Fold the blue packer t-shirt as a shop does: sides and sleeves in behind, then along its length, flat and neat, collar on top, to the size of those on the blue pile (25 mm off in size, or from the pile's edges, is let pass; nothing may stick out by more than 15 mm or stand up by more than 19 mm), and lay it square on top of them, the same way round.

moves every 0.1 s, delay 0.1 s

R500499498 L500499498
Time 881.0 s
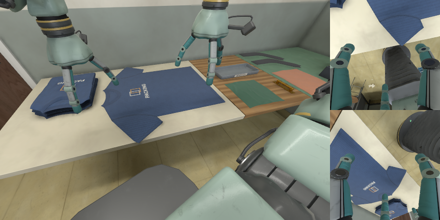C544 R532546346500600500417500444142t500418647i571541647m429541647e591491308 L444556329500600500583500556142t500582647i571459647m429459647e412507267 E466544

B502497497
B506488490
B512475479
L503500503 B518463469
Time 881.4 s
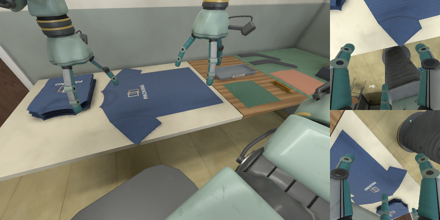C543 R532546347500600500417501444142t500418647i571541647m429541647e592491310 L445556329501600500583499556142t500582647i571459647m429459647e413508267 E466544

B522453461
R504501504 B525446455
B526442452
B527441451
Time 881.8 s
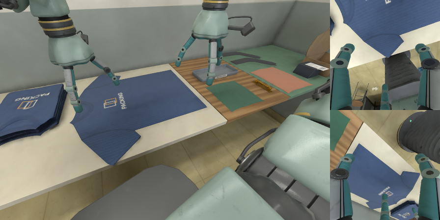C544 R532547347500600500417500444142t500418647i571541647m429541647e589491307 L445557329500600499583500556142t500582647i571459647m429459647e411508262 E466544

B526444452
B524449456
B520457463
B516466472
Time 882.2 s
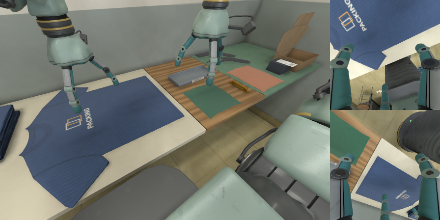C544 R532547346500600500417500444142t500418647i571541647m429541647e589491306 L444556328500600499583500556142t500582647i571459647m429459647e410507262 E466544

B510478482
B504491492
hold
hold
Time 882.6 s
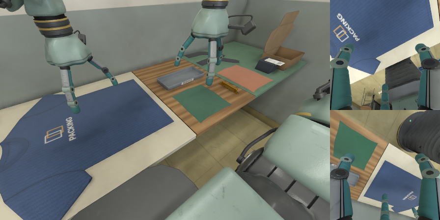C544 R531547345500600500417499444142t500418647i571541647m429541647e590490307 L444556328500600499583500556142t500582647i571459647m429459647e410507264 E466544

hold
hold
hold
hold
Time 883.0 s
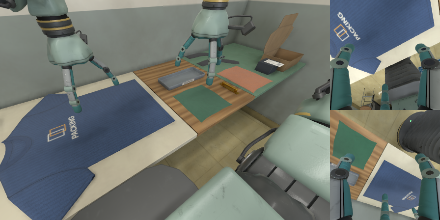C544 R532547346500600500417500444142t500418647i571541647m429541647e591491309 L445556329500600500583500556142t500582647i571459647m429459647e413508267 E466544

hold
hold
hold
hold
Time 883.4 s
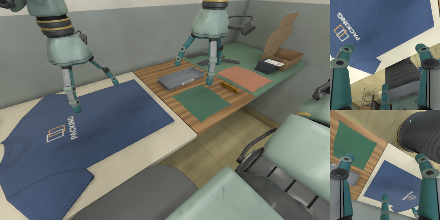C544 R532546346500600500417500444142t500418647i571541647m429541647e591491309 L444556329500600500583500556142t500582647i571459647m429459647e412507267 E466544

hold
E502500
E519501
E549502
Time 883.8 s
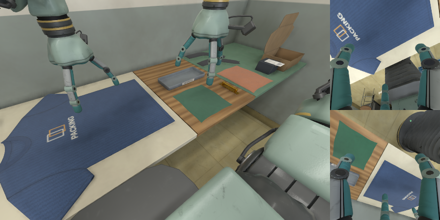C544 R532547346500600500417500444142t500418647i571541647m429541647e592491308 L445556329500600500583500556142t500582647i571459647m429459647e412507267 E466544

E582503
E605504
E608505
E590504
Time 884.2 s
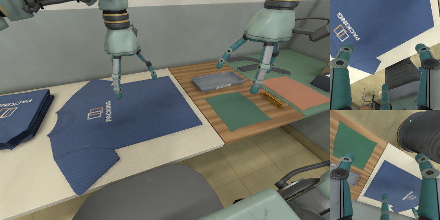C544 R568546331500600500403500474142t500418647i571541647m429541647e613491275 L480556342500600500597500526142t500582647i571459647m429459647e430507294 E485544

E557502
hold
hold
hold
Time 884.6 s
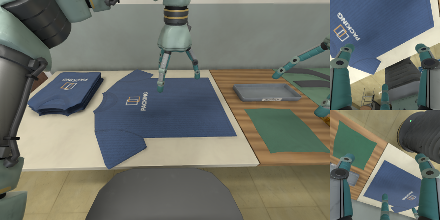C545 R592546311500600500400500499142t500418647i571541647m429541647e621490247 L509556344500600500600500501142t500582647i571459647m429459647e448507310 E500545

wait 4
R500499498
R502499496500500501500
R507500494500501502500
R511501492500501503500
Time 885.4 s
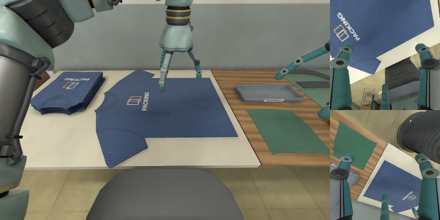C545 R593546310499600500400499500142t500418647i571541647m429541647e622491245 L510556344500600500600500501142t500582647i571459647m429459647e449507311 E500545

R515503489500502503500
R518505487501502504500
R520508484500502506500
R522512482500501508500
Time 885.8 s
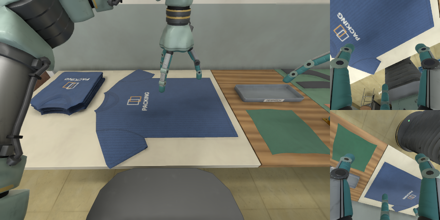C545 R598547307495600500400495502142t500418647i571541647m429541647e626495241 L510556344500600500600500501142t500582647i571459647m429459647e449507311 E500545

R522516481499500509500
R521520481499499510500e522532482
R518523481499498511500
R514527482499497513500
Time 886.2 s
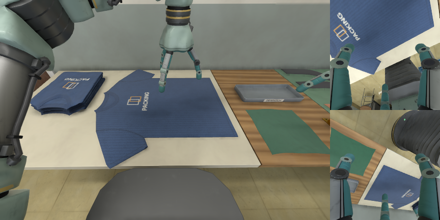C545 R605553301484599500401484502142t500418647i571541647m429541647e634505234 L510556344500600500600500501142t500582647i571459647m429459647e449507311 E500545

R509532483499495514500
R503535486499492515500e522554496
R496537490499489515500e520557503
R489538494500487515500e517559510
